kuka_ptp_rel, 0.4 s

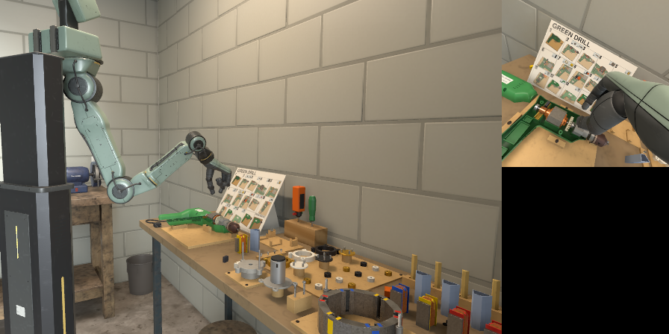R joints 55 14 117 25 -96 -11, 469 -347 193, 13 16 -98, 87 -49 4, 8, tips 19 37 149, 21 76 150, 8 52 90, -13 48 80. Torso joints 755. Base. Camera -816 -1155 431, 89 44 -9, 45 -89 1

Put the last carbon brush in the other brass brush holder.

PTP_REL {A1 4.86, A2 -2.89, A3 3.85, A4 -3.10, A5 2.07, A6 10.36}
